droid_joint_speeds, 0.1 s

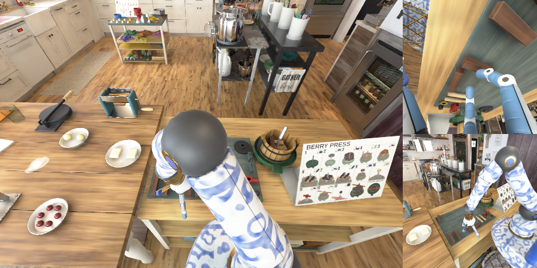R joints -56 31 -9 126 -27 26 74, 354 219 77, 20 -20 -96, 98 -1 20, 95, tips 0 -117 122, 20 11 147, -23 13 147. Torso joints 572. Base. Camera 19 153 795, 68 1 -74, 2 -100 0

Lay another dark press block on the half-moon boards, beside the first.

[0.00, 0.00, 0.00, 0.00, 0.00, 0.00, 0.00, 0.32, 0.000, 0.000, 0.000, 0.028, 0.019, 0.001, -0.009, 0.009, 0.000, 0.000, 0.000, 0.000, 0.00]
